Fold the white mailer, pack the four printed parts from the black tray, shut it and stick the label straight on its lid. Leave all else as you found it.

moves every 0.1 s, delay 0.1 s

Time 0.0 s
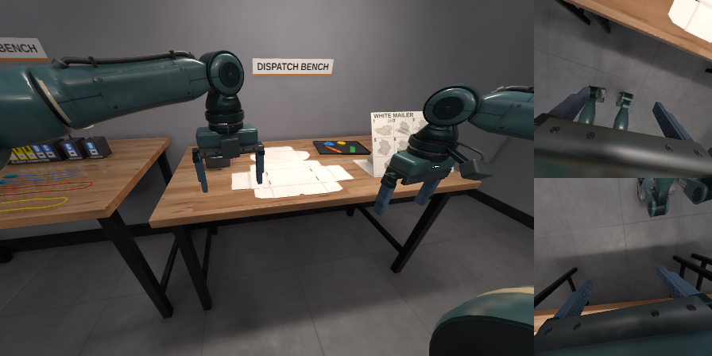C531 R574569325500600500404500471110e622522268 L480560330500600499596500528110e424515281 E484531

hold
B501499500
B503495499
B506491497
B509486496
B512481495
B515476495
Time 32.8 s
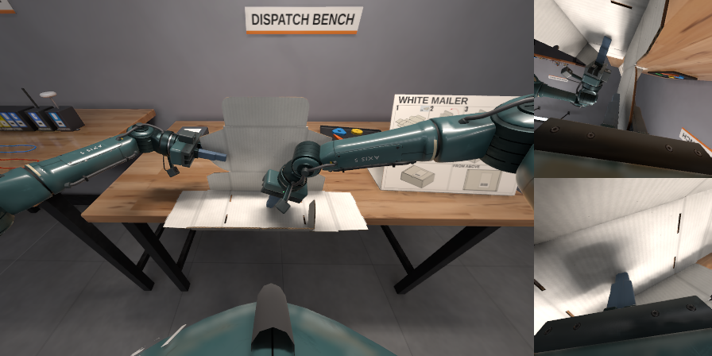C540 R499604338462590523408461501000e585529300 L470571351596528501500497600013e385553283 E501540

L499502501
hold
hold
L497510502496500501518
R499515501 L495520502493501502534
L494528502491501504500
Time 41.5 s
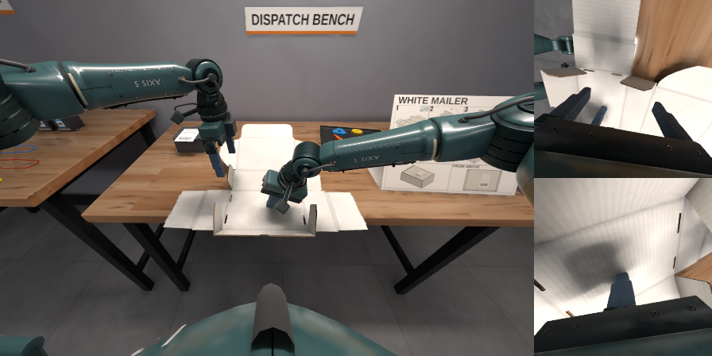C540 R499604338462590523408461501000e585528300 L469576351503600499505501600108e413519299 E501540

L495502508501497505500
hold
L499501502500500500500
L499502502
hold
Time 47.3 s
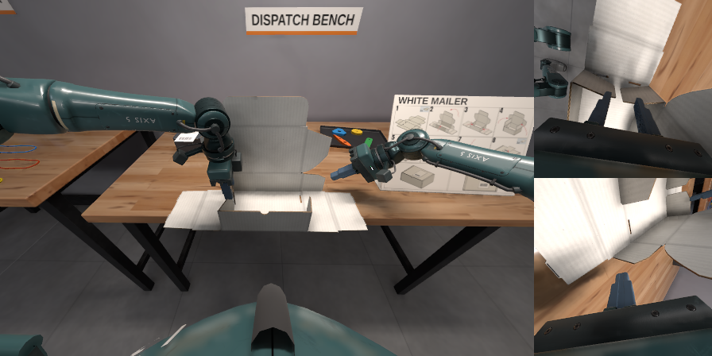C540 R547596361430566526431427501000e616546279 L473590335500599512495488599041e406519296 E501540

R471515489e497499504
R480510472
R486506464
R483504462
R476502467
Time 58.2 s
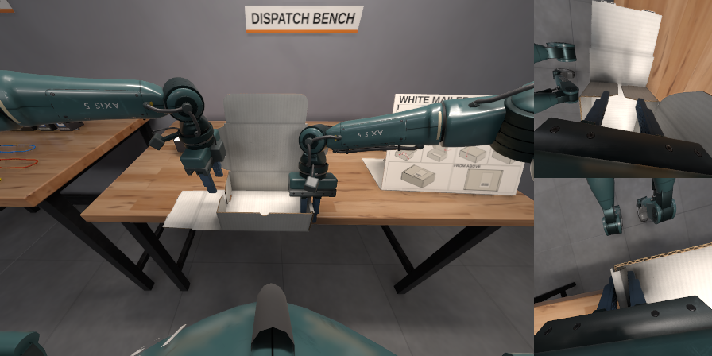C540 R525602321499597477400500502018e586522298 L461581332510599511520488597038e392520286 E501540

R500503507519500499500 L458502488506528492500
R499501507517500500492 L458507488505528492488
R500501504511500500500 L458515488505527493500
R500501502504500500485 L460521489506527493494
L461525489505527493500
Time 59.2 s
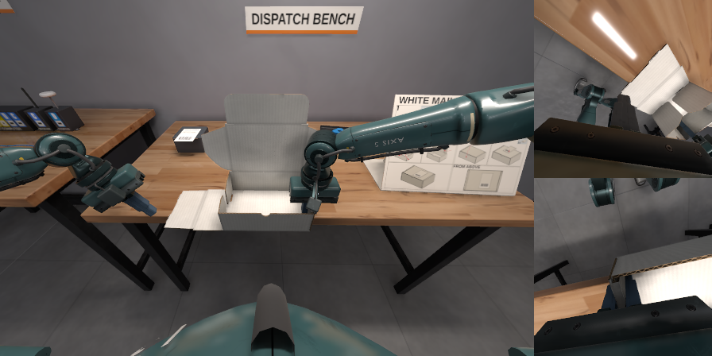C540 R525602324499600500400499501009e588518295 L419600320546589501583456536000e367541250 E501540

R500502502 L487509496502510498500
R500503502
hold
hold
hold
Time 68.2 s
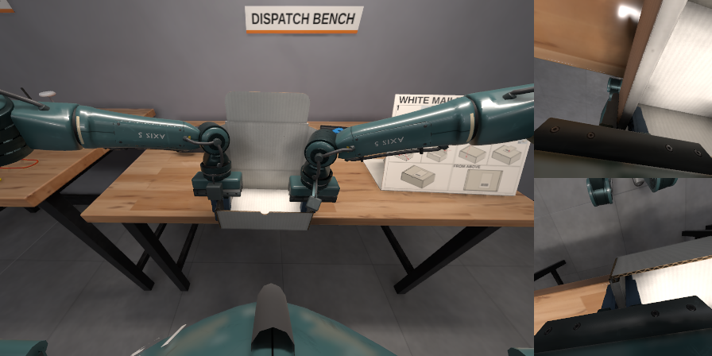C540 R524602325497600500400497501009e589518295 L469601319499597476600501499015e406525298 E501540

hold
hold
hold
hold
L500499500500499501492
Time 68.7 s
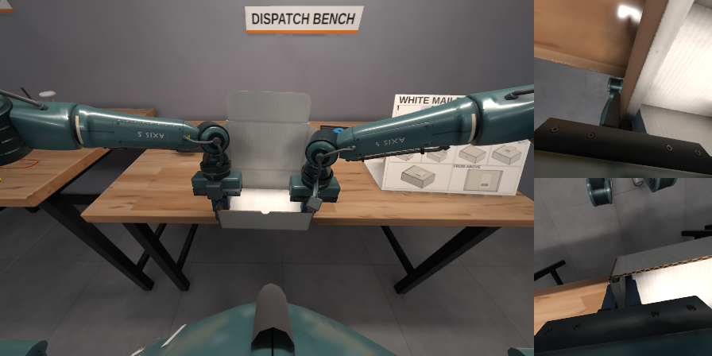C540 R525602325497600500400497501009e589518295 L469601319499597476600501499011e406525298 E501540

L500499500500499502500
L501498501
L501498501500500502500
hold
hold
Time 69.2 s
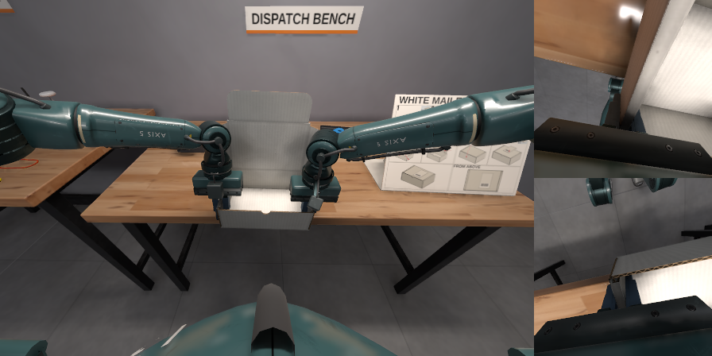C540 R525602325496600500400496501009e589518295 L469600319498597476600502499010e407525298 E501540

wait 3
L501503499493499501506
L501506498487499501500
R501503500 L501509497483499501500e514513509
L501510496484499501500e515513509
L501513497489500501500
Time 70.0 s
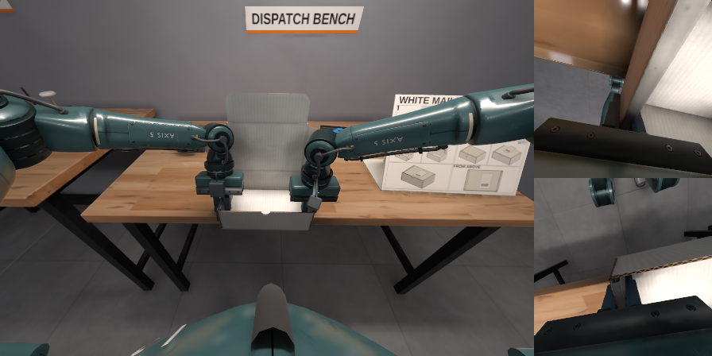C540 R526602325499600499400499501009e588518295 L469602319499592461600501500010e411529301 E501540

L502518499494500500500
L502520499
L501518499496499500500
hold
hold
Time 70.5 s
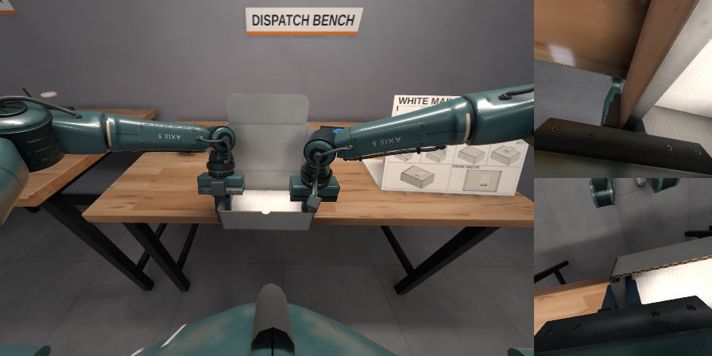C540 R525602325499600499400499501009e588519296 L469603319499591458600501499010e411530302 E501540

L502517498
hold
hold
L501506500497499499510
L501498502501500499508
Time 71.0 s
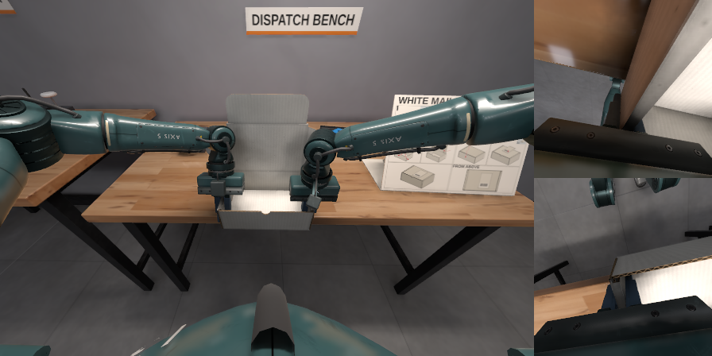C540 R525602325499600499400499501009e588518296 L470603319499591459600501499012e411530301 E501540

L501497505507500499500
L500499506513500499500
L499502507517500499500
L500502507518500500500e491486492
L500502507519500500500e492485492
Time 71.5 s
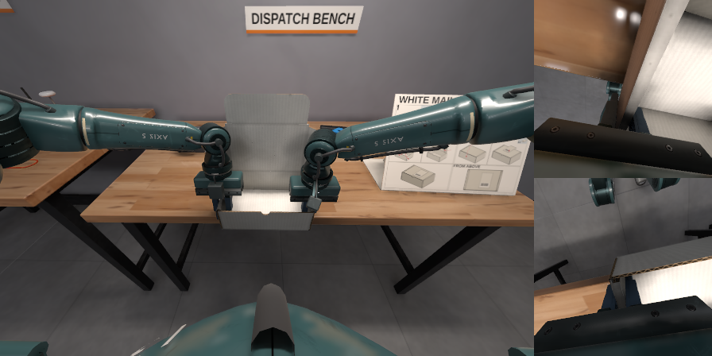C540 R525602324499600500400499501009e588518295 L470603322500598483600500499018e407525298 E501540

L500501506518500500500
L500501504511500499500
L501501502504500500500
hold
L500500500500500500492
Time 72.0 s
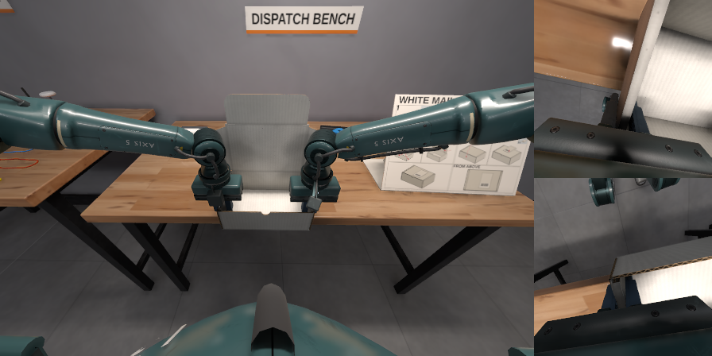C540 R525602324499600500400499501009e588518295 L470603324500600500600500499018e405522296 E501540

hold
hold
hold
L501501500500500500495
L501501500500500500495
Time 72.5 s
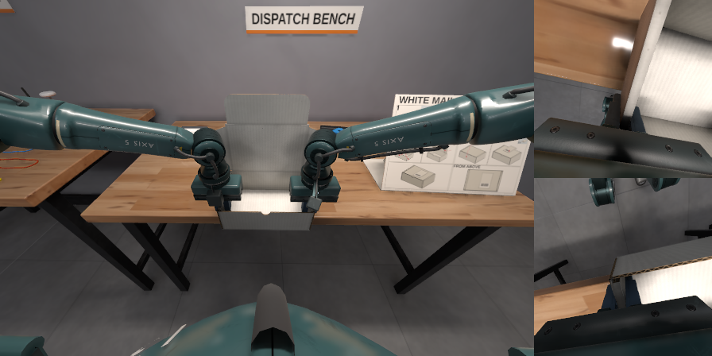C540 R525602324499600500400499501009e588518295 L469603324500600500600500499009e404522296 E501540

L501501500499500500495
hold
hold
L501500500
R500500500e496494501 L501498500
R500495500e496489501 L501492500e500492500
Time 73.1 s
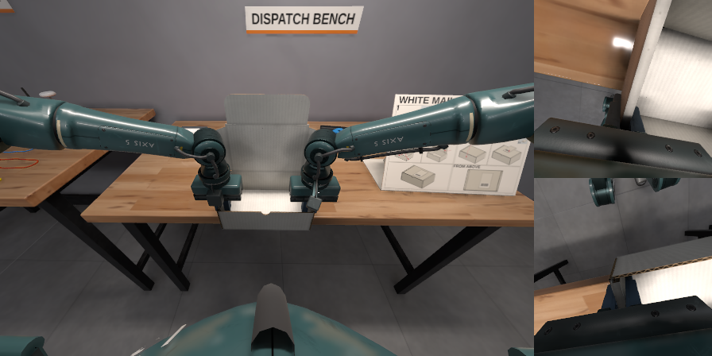C540 R525602324499600499400499501009e588518295 L469603324500600500600500499009e405522296 E501540

R500487500e497484501 L501485500e500485500
R500481500e498480501 L501479500e500480500
R500476500e498476500 L501475500500500499500e499476499
R500473500e498475500 L501472500e499476499
R500474500e498475500 L501473500e499477499
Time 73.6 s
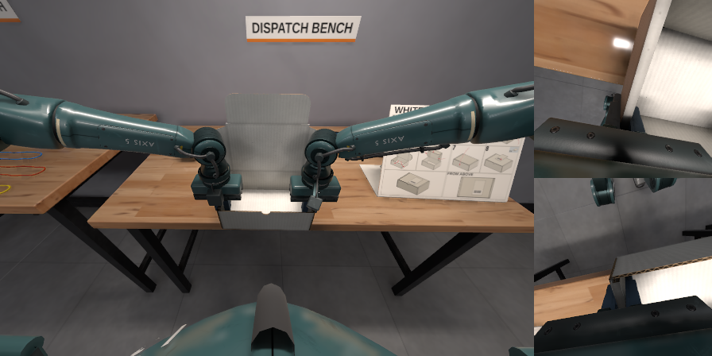C540 R525601324499600500400499501009e588518295 L469602324500600500600500499009e405522295 E501540

R500477500e497476501 L501476500e500478500
R500480500e497477501 L501478500e500478500
R500480500e497478501 L501478500e500479500
R499479500e498479501 L501477500e499479500
R499478500e498478501 L501477500e499478500
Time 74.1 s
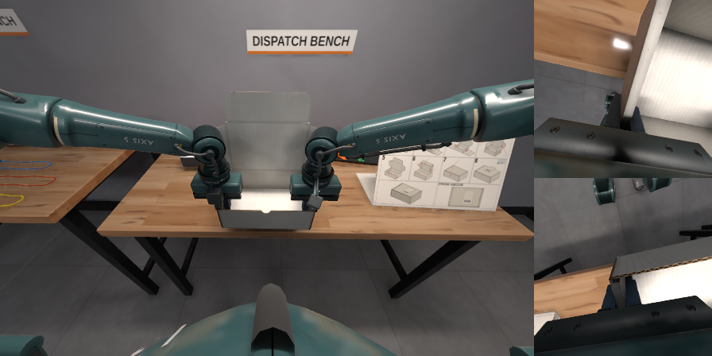C540 R525601324499600500400499501009e588517295 L469602324500600500600500499009e404521295 E501540

R500478500e497477501 L501477500e500478500
R500479500e497477501 L501478500e500479500
R500480500e497478501 L501479500e500479500
R499480500e497478501 L501478500e500479500
R499481500e497479501 L501479500e500480500
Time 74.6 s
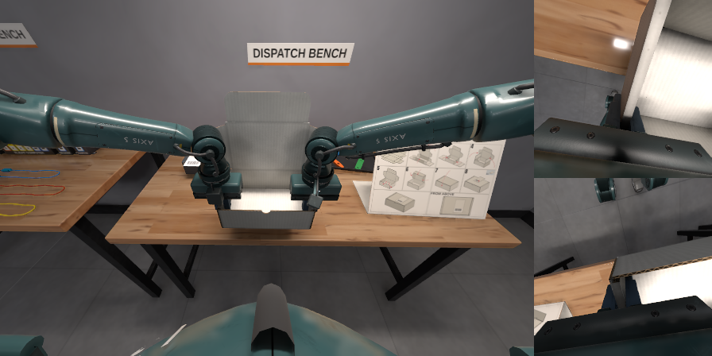C540 R525601324499600500400499501009e588518295 L469602324500600500600500499009e405522295 E501540

R499481500e498480501 L501479500e499480500
R500480500e498479501 L501479500e500480500
R500481500e497479501 L501479500e500480500
R500484500e497481502 L501483500e500482501
R500489500e497485503 L501488500e500486501
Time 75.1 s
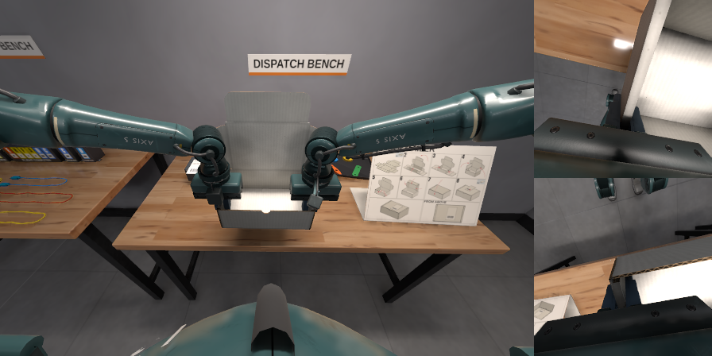C540 R526602324499600500400499501009e588518295 L469603324500600500600500499009e405522295 E501540

hold
hold
hold
hold
hold
B501499501
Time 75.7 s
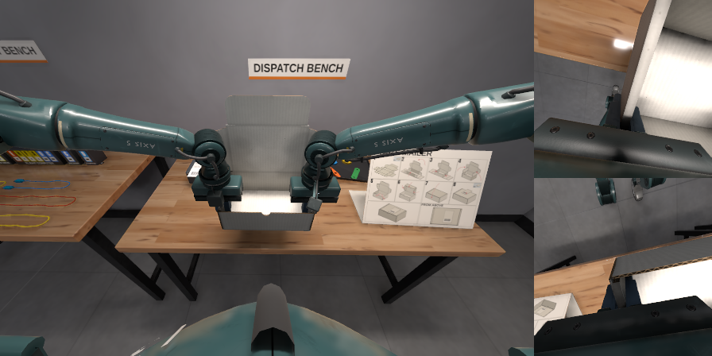C540 R526603324499600500400499501009e588518295 L469604324500600500600500499009e405522296 E501540

B502496506
B503490512
B505484519
R500500500 B508479525
B510474531
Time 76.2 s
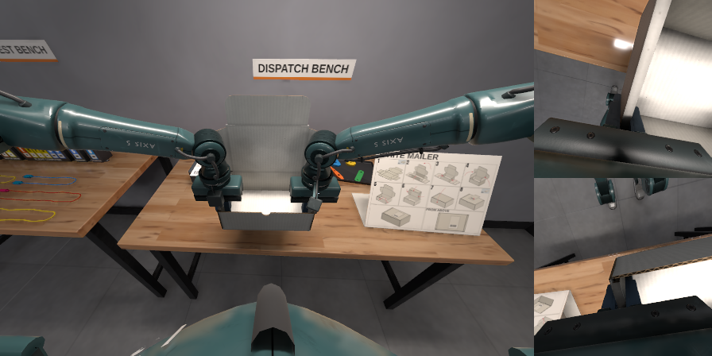C540 R526603324499600500400499501009e588518294 L469604324500600500600500499009e404522296 E501540

B511470536
B512467540
B514465543
B514464544
B515463545
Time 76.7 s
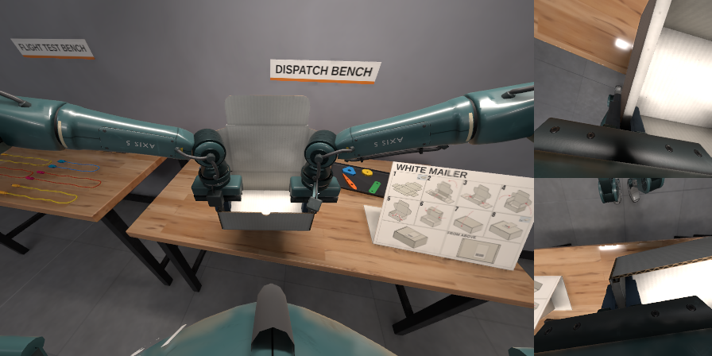C540 R525603324499600500400499501009e587518293 L469604324500600500600500499009e404522296 E501540

B514463545
B514464544
B513467541
B512470537
B510474533
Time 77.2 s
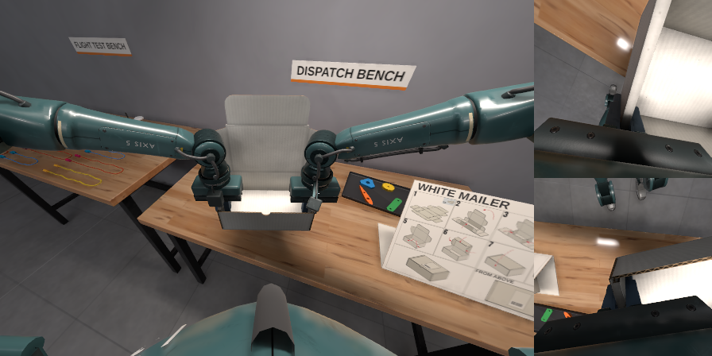C540 R525603324499600500400499501009e588518295 L469604324500600500600500499009e404522296 E501540

B508478527
B506482521
B504487515
B503493509
hold
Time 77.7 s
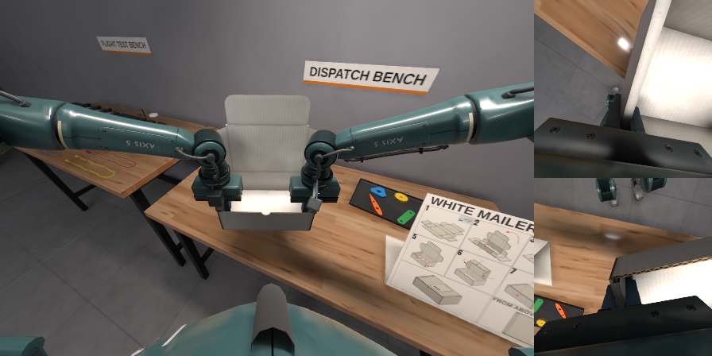C540 R525603324499600500400499501009e588518295 L469604324500600500600500499009e404522296 E501540

hold
B500499501
B500497503
B501496505
B502495506
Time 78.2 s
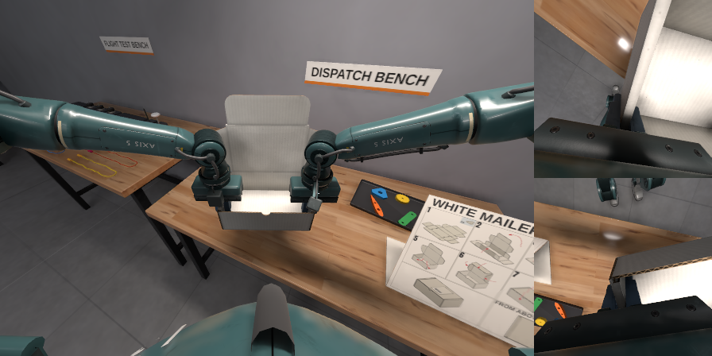C540 R525603324499600500400499501009e588518295 L469604324500600500600500499009e404522296 E501540

B502494506
B502494507
B502493508
B503493509
B503492510
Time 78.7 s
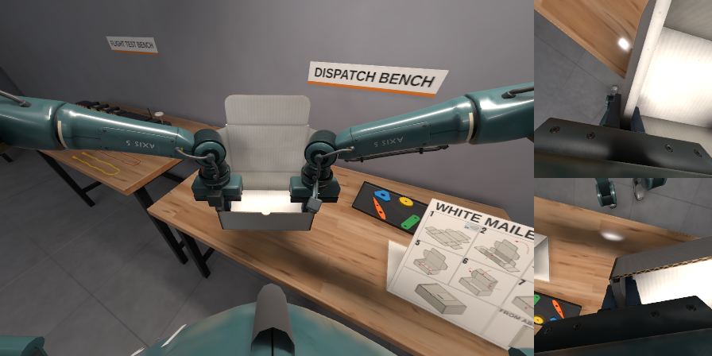C540 R525603324499600500400499501009e588518295 L469604324500600500600500499009e405522296 E501540

B503491511
B503490511
B504490511
B504491512
B504490513
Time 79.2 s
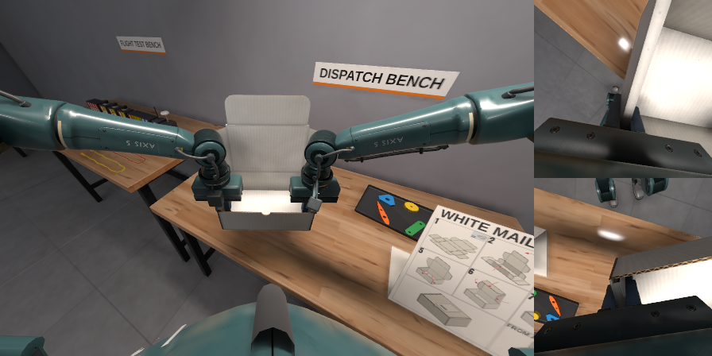C540 R525603324499600500400499501009e588518295 L469604324500600500600500499009e405522296 E501540

B503490513
B503489512
B504489512
B504489513
L501499500 B504490513
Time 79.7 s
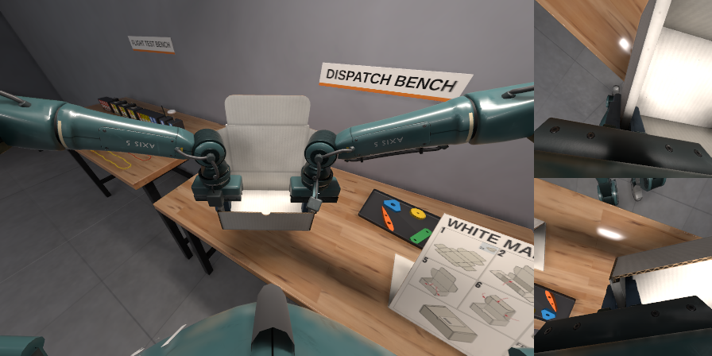C540 R525603324499600500400499501009e588518294 L469604324500600500600500499009e404522296 E501540

B503490512
B503490512
B503491512
B504491511
B504492510
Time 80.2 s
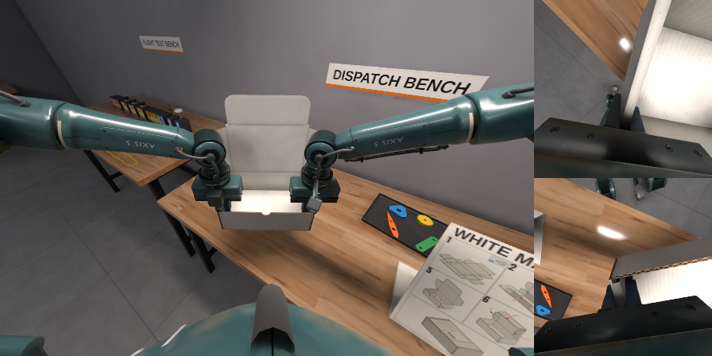C540 R526603324499600500400499501009e588518295 L469604324500600500600500499009e405522296 E501540

B503492509
B502493509
B502493508
B502494507
B502495506
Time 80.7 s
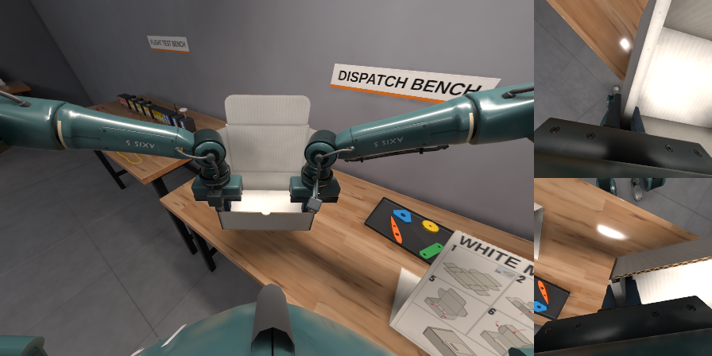C540 R525603324499600500400499501009e588518295 L469604324500600500600500499009e404522296 E501540

B502496505
B501496504
B501497503
B500498502
hold
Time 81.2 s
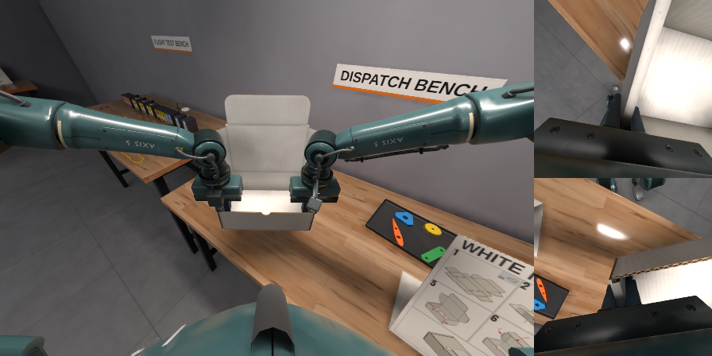C540 R525603324499600500400499501009e588518295 L469604323500600500600500499009e405522296 E501540

hold
hold
hold
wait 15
R503511501500501499500 L504509504500501500500
R508523502500503499500 L508521509500503500500
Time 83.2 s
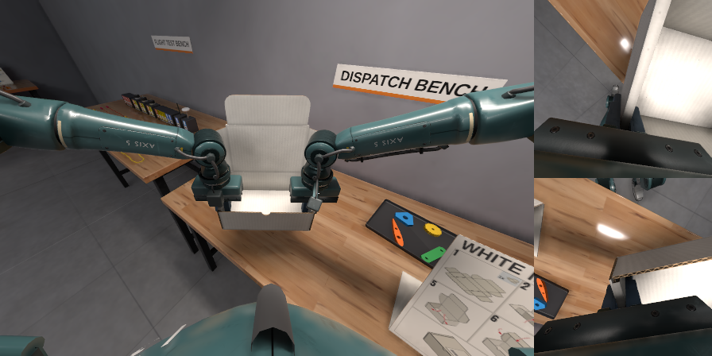C540 R526604325499600500400499502009e588518295 L470605324500600500600500498009e405523296 E501540

R513536504500505499500 L513534514500505499500
R515543505501506499500 L515542517500506499500
R516547505501507499500e506533505 L516545518500507499500
R517548505501507498500 L516546519500507499500
R518548505501507499500e506537502 L516546519500507500500
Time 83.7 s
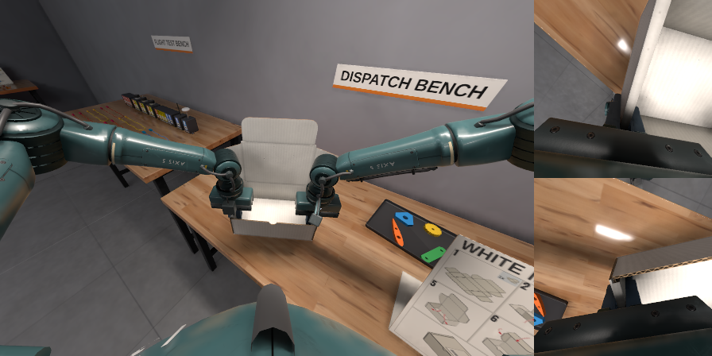C540 R533626327498600500401498513009e591532297 L478626333500600500599500487009e417536304 E501540

R518547505501506498500e504536501 L515545518500506499500
R516544505501506498500 L512542516500506499500e525531506
R513538504501504498500 L509538513500505499500e521528503
R509529502501503498500 L504529508e515519501
R505521500 L499521503500501500500e508515500
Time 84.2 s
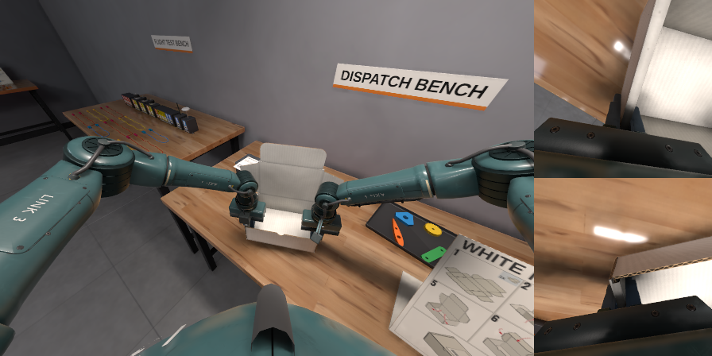C540 R539645329498600500402498521009e591546298 L484646339500600500598500478009e430551307 E501540

R503511500 L497510501
hold
hold
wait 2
R500500500500500500500 L500500500500500500500
hold
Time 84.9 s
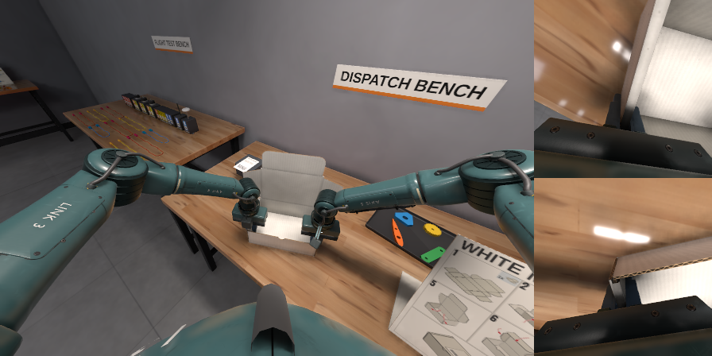C540 R539649330499600500402499522009e591548298 L485649340501600500597499478009e431553307 E501540

hold
hold
R500500500500500500500 L500499500
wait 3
R500500500500500500517 L500500500500500500517
hold
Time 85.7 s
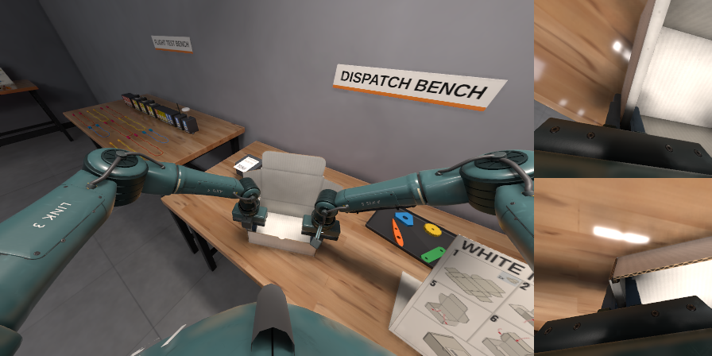C540 R539649329498600500402498522009e591548298 L485649340500600500598500478009e431553307 E501540

hold
hold
R500495501500500499504 L499496500500500500504
R501479500500500498500e510495495 L498480501
R502462500 L497461501
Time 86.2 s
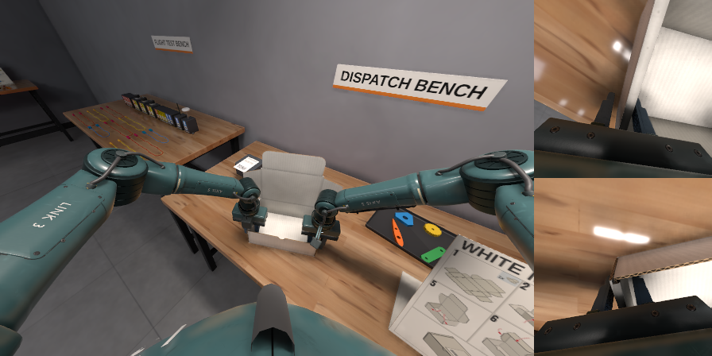C540 R540647329499600500402499522030e592547297 L485648340500600499598500478030e430551307 E501540

R505452500 L497449500500499500500
R510452500 L497447499499496499500
R525463499500500500500 L495446498498490498500
R540476500 L492447496497484497500
R550488501 L490447496496480496500e478469490
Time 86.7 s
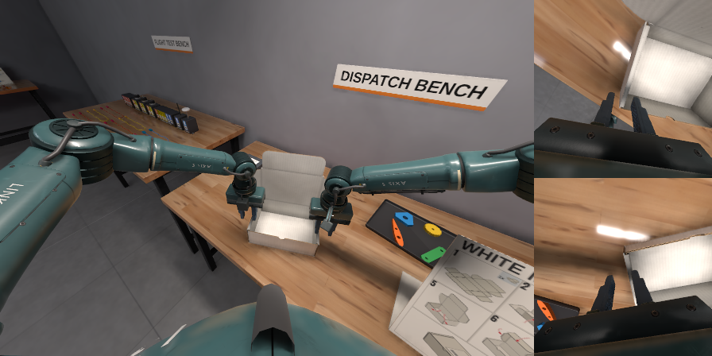C540 R550625329500600501402500522030e605537289 L482618339503600498600497491030e420535305 E501540

R552494504499501500504 L489447496495478496503e478471488
R553498507 L488447496495477496500e478475487
R552501509500501499503 L488448495495477496500e479477486
R552502510500501499500 L488447496496477495500
R552502510 L488447496496477495500
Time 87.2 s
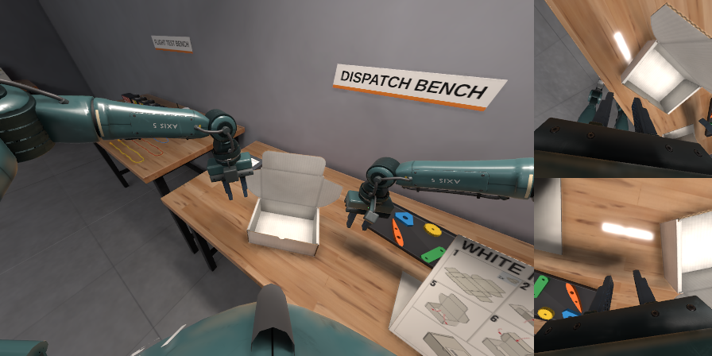C540 R574623333500600500403500523035e617537277 L476594337511599494596491528033e408522298 E501540

R552501510500501500500 L488447496495477496500
R552502510500502500505 L489450496495478496500
R551506510e505504493 L491458497496482496500e490483486
R550512510500501499500e502506497 L493469499497487497500
R547520510500501499500e499511502 L496484500498493499500
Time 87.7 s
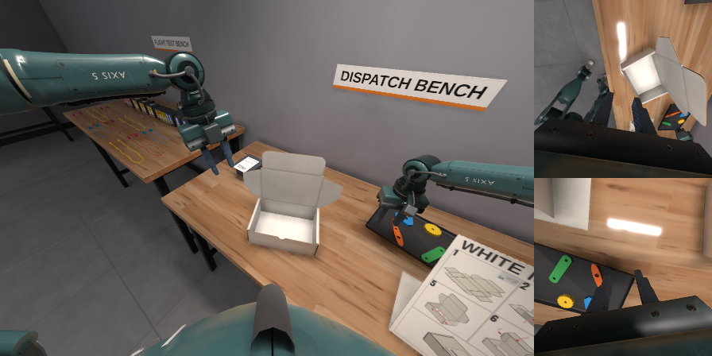C540 R605626339500600500403500526040e621540272 L470567335522597493576488563033e401513290 E501540

R543526509e495515507 L499495500
R534524507500501500500
R524518505501501500503
R513509502
R504503501
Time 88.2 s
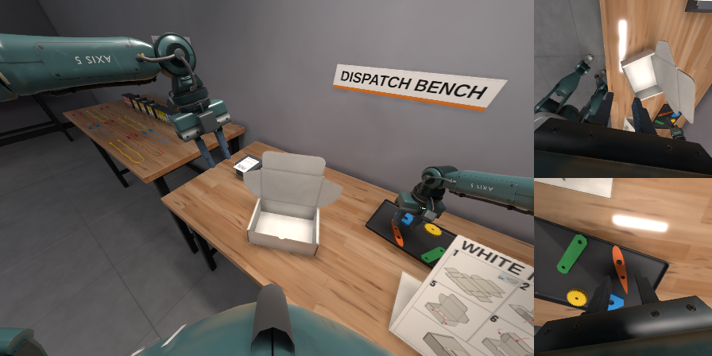C540 R620636342500600500404500527043e619547275 L470566335522597493575488565033e401512289 E501540

hold
hold
hold
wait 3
R501499499
hold
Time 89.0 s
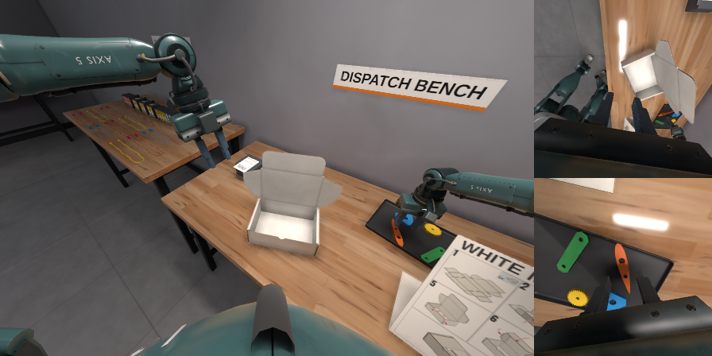C540 R621636342501600501404500527043e619547275 L470566335522597493575488565033e401512290 E501540

hold
hold
R500516501
R501531502
R500535502 L501500500
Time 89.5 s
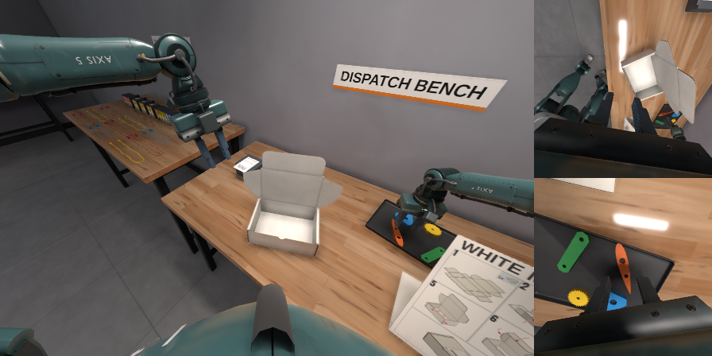C540 R621643342501600501404500527043e617550277 L470566335522597493575488565033e401512290 E501540

R500528502
R500517501
R501508500
hold
hold
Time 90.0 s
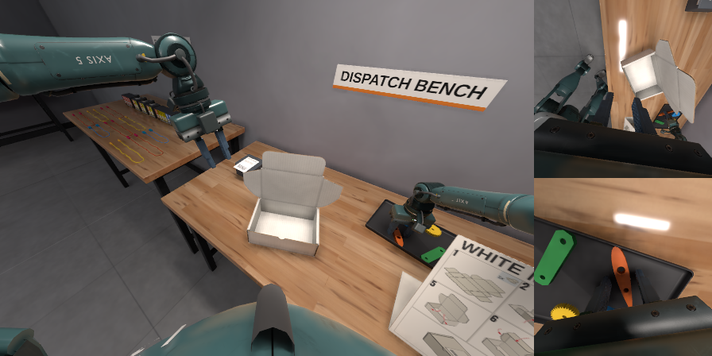C540 R621651342501600501404501527043e614556279 L470566335522597493575488565033e401512290 E501540

R500500500500500500474
hold
hold
hold
hold
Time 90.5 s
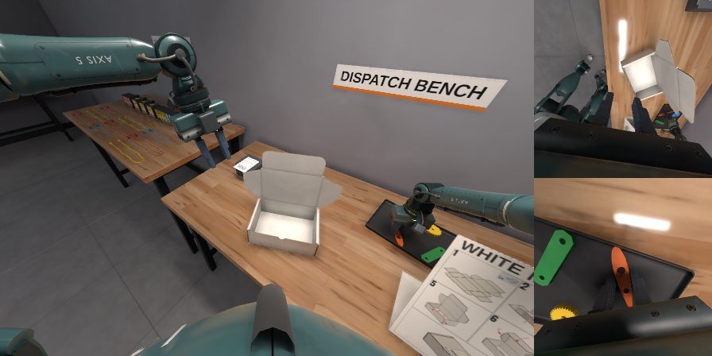C540 R621651342501600501404501527022e614556279 L470566335522597493575488565033e401512290 E501540

hold
hold
R500500500500500500495
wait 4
R499488500
R498475499500501500500
R491462498500507500500
R482457495500513500500e512471490
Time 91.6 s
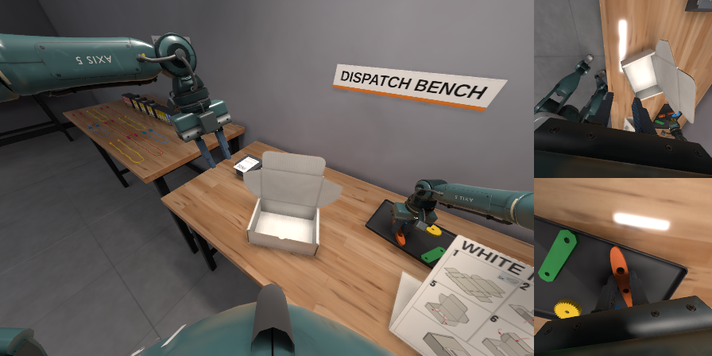C540 R620642342501600501405500531022e617550276 L470566335522597493575488565033e401512290 E501540

R471458493500519499500
R464464491500523499500
R458474490500528500500
R454484490500531500500e501494498
R452492490500532500500e498499503
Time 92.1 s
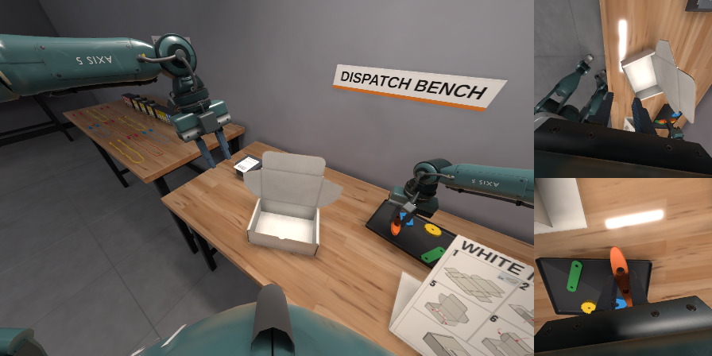C540 R600625337501600501427500568022e621539272 L470566335522597493575488565033e401512290 E501540

R451496490500533500500
R451498489501533500500
R451499489501533499500
R452498489501533499500
R452498489501533500500
